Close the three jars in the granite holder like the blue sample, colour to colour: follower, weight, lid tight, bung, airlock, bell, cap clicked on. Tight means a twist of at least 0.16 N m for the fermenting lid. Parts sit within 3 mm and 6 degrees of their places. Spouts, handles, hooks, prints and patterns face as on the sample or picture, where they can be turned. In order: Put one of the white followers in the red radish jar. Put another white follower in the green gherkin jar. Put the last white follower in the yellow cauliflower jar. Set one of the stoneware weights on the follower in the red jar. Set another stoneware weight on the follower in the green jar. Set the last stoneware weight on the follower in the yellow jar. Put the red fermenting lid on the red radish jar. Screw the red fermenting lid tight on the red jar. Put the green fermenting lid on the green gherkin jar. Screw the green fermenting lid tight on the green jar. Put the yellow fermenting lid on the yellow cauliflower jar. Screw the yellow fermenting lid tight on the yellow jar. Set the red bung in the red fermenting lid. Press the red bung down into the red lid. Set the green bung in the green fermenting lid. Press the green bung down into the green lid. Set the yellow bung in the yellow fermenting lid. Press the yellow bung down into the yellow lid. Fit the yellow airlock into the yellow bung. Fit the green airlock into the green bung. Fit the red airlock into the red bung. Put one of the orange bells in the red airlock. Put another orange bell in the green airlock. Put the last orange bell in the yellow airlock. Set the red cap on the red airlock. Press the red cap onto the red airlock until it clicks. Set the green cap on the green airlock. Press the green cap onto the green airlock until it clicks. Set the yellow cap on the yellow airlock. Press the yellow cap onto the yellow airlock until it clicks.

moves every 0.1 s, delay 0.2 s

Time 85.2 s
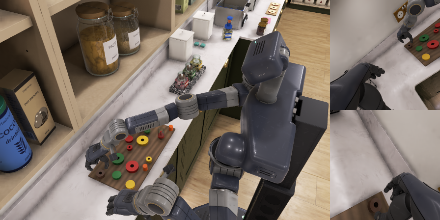C543 R426742419500600500401500483031t515515625i515579625m506544574r490541567l479539560e523687458 L474696347500600500590500456096t515512623i521394624m504394625r487393622l472396602e537704310

R503504501
R503510501
R503517502
R504521502
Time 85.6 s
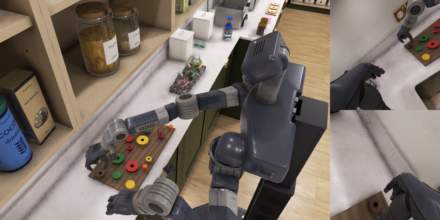C543 R426744420500600500401500483031t515515625i515579625m506544574r490541567l479539560e523688458 L474696347500600500590500456096t515512623i521394624m504394625r487393622l472396602e537704310

R505517503
R504510502t500505500i500496500
R503505502i500495500
Rt500505500i500495500
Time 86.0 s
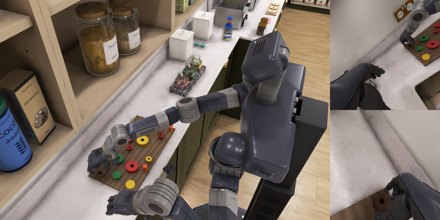C543 R427752420500600500401500483031t515515625i515579625m506544574r490541567l479539560e524691457 L474696347500600500590500456096t515512623i521394624m504394625r487393622l472396602e537704310

Rt500505500i500494500
Rt500504500i500494500
Rt500505500i500494500
Rt500505500i500494500
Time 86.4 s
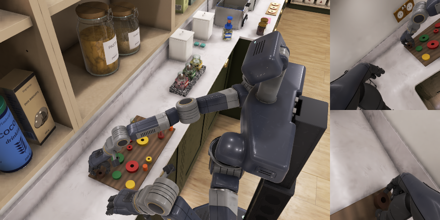C543 R427753420500600500401500483020t515522625i515571626m506544574r490541567l479539560e524691457 L474696347500600500590500456096t515512623i521394624m504394625r487393622l472396602e537704310

Rt500503499i500496499
Rt501507498i501492498m500500498r500500498l500501498
Rt501511497i502489497m500500497r500500497l500500497
Rt501512497i502489497m500500497l501500497
Rt501512497i502488497m500500497r500500497l501500497
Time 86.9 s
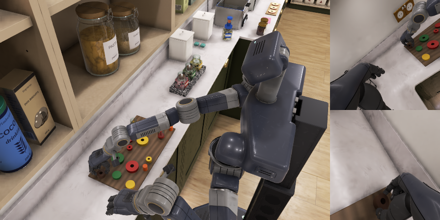C543 R427753420500600500401500483018t515523624i515569625m506544573r490541565l479539559e524691457 L474696347500600500590500456096t515512623i521394624m504394625r487393622l472396602e537704310

Ri501488497m500500497r500500497
R502495500t501512498m500500497l500500498
R502488500m500500497r500500497l500500498
R504484502500501500500
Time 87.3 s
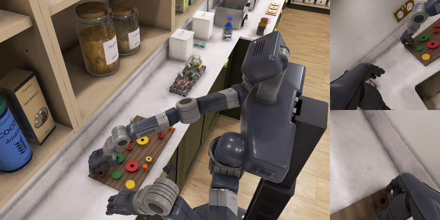C543 R427753420500600500401500483018t515523624i515569625m506544569r490540562l479539555e524691457 L474696347500600500590500456096t515512623i521394624m504394625r487393622l472396602e537704310

R510485508500502500500m500500497r500500497l500501498e495500535
R516487511500503500500
R519488512500504500500m500500497r499501498l500501498
R523487515499505500500
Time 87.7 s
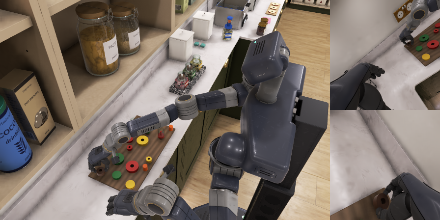C543 R429747422500600500401500485018t515523624i515568625m506544566r491540559l479540553e522691470 L474696347500600500590500456096t515512623i521394624m504394625r487393622l472396602e537704310

R531488520500507500500
R537489524500509499500m500501499r500501499l500501499
R542488528500510499500e510499544
R544488531500510499500e513499543
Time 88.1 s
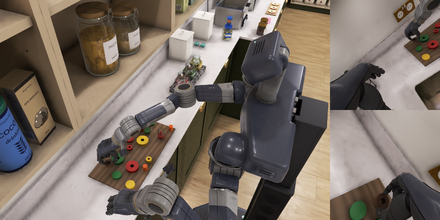C543 R440742430499600500400499495018t515523624i515568625m506544563r490541557l479541551e524692489 L474696347500600500590500456096t515512623i521394624m504394625r487393622l472396602e538704310

R543488533500510499500r500501499e515498540
R542488535500510499500
R540488537500509499500
R537489539500509499500e523500536
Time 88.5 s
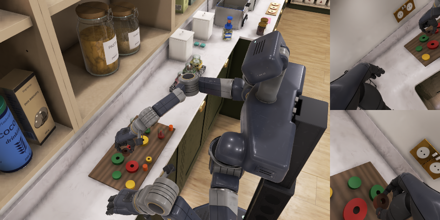C543 R458737444499600500401499511018t515523624i515568625m506545563r490542556l478541551e531691509 L474696347500600500590500456096t515512623i521394624m504394625r487393622l472396602e538704310

R534490542500509499500e524498533
R532491544500508499500e528499533
R530492546500507499500e532499533
R527492548500506499500
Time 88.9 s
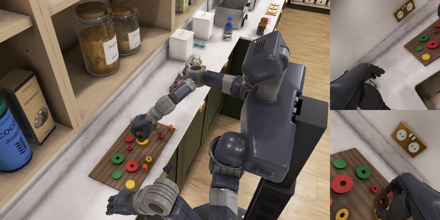C543 R474733462499600499403499525018t515523624i515568625m506545563r490542556l478541551e543692524 L474696347500600500590500456096t515512623i521394624m504394625r487393622l472396602e538704310

R525493549501506499500
R524494549501506500500e540500526
R523494549500506500500e543499524
R523493549500506500500e544500520
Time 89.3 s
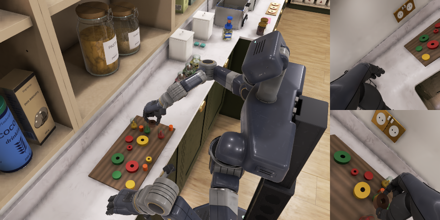C543 R486730483500600500406500535018t515523624i515568625m506545563r490542556l478541551e561692538 L474696347500600500590500456096t515512623i521394624m504394625r487393622l472396602e538704310

R523493549500506500500e545500516
R523494550500505499500e545500512
R523494550500505499500e545501509
R523494549500506500500e544500506
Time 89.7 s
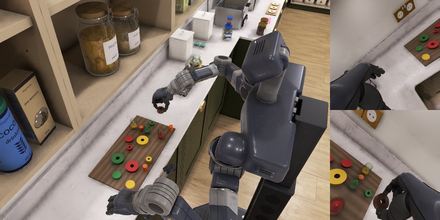C543 R496727505499600500410500543018t515523624i515568625m506545563r490542556l478541551e581692545 L474696347500600500590500456096t515512623i521394624m504394625r487393622l472396602e538704310

R523494549500506500500e540500502
R523494549501506500500e538500500
R523494549501506500500e535500498
R523493550500506500500e531500496
